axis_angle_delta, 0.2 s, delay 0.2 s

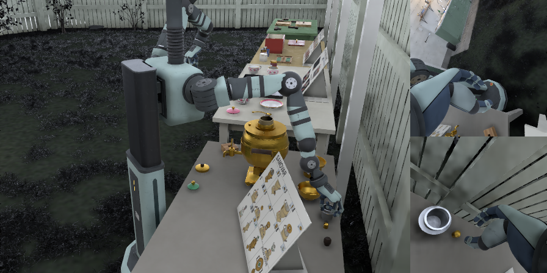R 391 -574 763, -1 1 -100, 42 -91 -1, 36, tips 13 15 105, 20 64 105, 5 64 106, -8 34 56. L 349 428 1077, 13 0 -99, 99 5 13, 35, tips 13 -15 104, 20 -63 105, 6 -63 106, -8 -33 55. Base. Camera -557 -1309 1611, 44 78 -44, 87 -49 0

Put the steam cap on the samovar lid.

right position: 0.0 0.3 -2.3; rotation: -0.51 0.31 0.80 0.1; gripper: 3.6; thumb: 0.0 0.0 0.0; index: 0.0 0.0 0.0; middle: 0.0 0.0 0.0; ring: 0.0 0.1 0.0
left position: 0.0 0.0 0.0; rotation: -0.27 0.96 -0.01 0.1; gripper: 3.5; thumb: 0.0 0.0 0.0; index: 0.0 0.0 0.0; middle: 0.0 0.0 0.0; ring: 0.0 0.0 -0.1
base: 0.0 0.0 0.0
